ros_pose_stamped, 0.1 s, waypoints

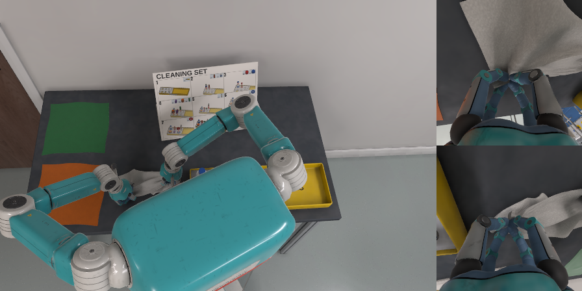R 334 -36 833, 5 12 -99, 93 36 9, 0, tips 0 -9 120, 5 0 118, 0 4 117, -7 0 119. L 352 127 811, -5 -24 -97, 55 -82 17, 6, tips 0 10 119, 9 0 119, 0 -9 119, -6 0 118. Base. Camera -212 164 2167, 39 -29 -87, -48 -87 8
right_pose: {position: {x: 0.3344, y: -0.0357, z: 0.8327}, orientation: {x: -0.560, y: -0.826, z: -0.065, w: 0.014}}
right_gripper: {position: 0.0000}
right_thumb: {thumb_x: 0.0000, thumb_y: -0.0093, thumb_z: 0.1197}
right_index: {index_x: 0.0055, index_y: 0.0000, index_z: 0.1183}
right_middle: {middle_x: 0.0000, middle_y: 0.0036, middle_z: 0.1173}
right_ring: {ring_x: -0.0066, ring_y: 0.0000, ring_z: 0.1194}
left_pose: {position: {x: 0.3519, y: 0.1269, z: 0.8115}, orientation: {x: 0.952, y: 0.281, z: -0.060, w: 0.107}}
left_gripper: {position: 0.0058}
left_thumb: {thumb_x: 0.0000, thumb_y: 0.0102, thumb_z: 0.1192}
left_index: {index_x: 0.0094, index_y: 0.0000, index_z: 0.1190}
left_middle: {middle_x: 0.0000, middle_y: -0.0090, middle_z: 0.1194}
left_ring: {ring_x: -0.0059, ring_y: 0.0000, ring_z: 0.1176}
base: {forward: 0.0000, left: 0.0000, turn_left: 0.000}

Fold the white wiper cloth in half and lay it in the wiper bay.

right_pose: {position: {x: 0.3344, y: -0.0357, z: 0.8527}, orientation: {x: -0.516, y: -0.854, z: -0.063, w: 0.018}}
right_thumb: {thumb_x: 0.0000, thumb_y: 0.0165, thumb_z: 0.0987}
right_index: {index_x: -0.0265, index_y: 0.0000, index_z: 0.0858}
right_middle: {middle_x: 0.0000, middle_y: -0.0254, middle_z: 0.0873}
right_ring: {ring_x: 0.0270, ring_y: 0.0000, ring_z: 0.0846}
left_pose: {position: {x: 0.3519, y: 0.1269, z: 0.8315}, orientation: {x: 0.952, y: 0.281, z: -0.062, w: 0.106}}
left_gripper: {position: 0.0000}
left_thumb: {thumb_x: 0.0000, thumb_y: -0.0038, thumb_z: 0.1112}
left_index: {index_x: -0.0126, index_y: 0.0000, index_z: 0.1046}
left_middle: {middle_x: 0.0000, middle_y: 0.0129, middle_z: 0.1039}
left_ring: {ring_x: 0.0116, ring_y: 0.0000, ring_z: 0.1051}
base: {forward: -0.0001, left: 0.0000, turn_left: -0.001}
